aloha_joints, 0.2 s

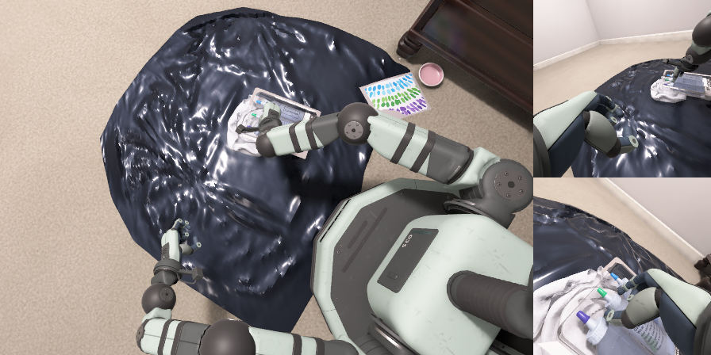R joints 87 -3 48 53 69 16 52, 610 -152 56, 28 10 -96, 30 -95 -1, 20, tips 13 16 105, 13 62 105, 5 37 63, -8 34 55. L joints 120 15 -30 82 -70 -12 -3, 538 240 226, -21 -51 -83, -93 37 1, 10, tips 14 -23 91, 15 -56 91, 5 -37 63, -8 -34 56. Torso joints 6. Camera 393 101 1122, 9 -10 -99, -81 -59 -1
[2.086, 0.256, -0.522, 1.424, -1.220, -0.201, -0.055, 0.13, 0.014, -0.023, 0.091, 0.015, -0.056, 0.091, 0.005, -0.037, 0.063, -0.008, -0.034, 0.056, 1.516, -0.047, 0.842, 0.924, 1.209, 0.273, 0.903, 0.25, 0.013, 0.016, 0.105, 0.013, 0.062, 0.105, 0.005, 0.037, 0.063, -0.008, 0.034, 0.055, 0.006]

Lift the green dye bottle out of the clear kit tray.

[2.086, 0.256, -0.521, 1.423, -1.220, -0.201, -0.055, 0.13, 0.014, -0.023, 0.091, 0.014, -0.055, 0.092, 0.005, -0.037, 0.063, -0.008, -0.034, 0.056, 1.497, -0.055, 0.832, 0.897, 1.193, 0.272, 0.896, 0.25, 0.013, 0.016, 0.105, 0.013, 0.062, 0.105, 0.005, 0.037, 0.063, -0.009, 0.034, 0.055, 0.006]
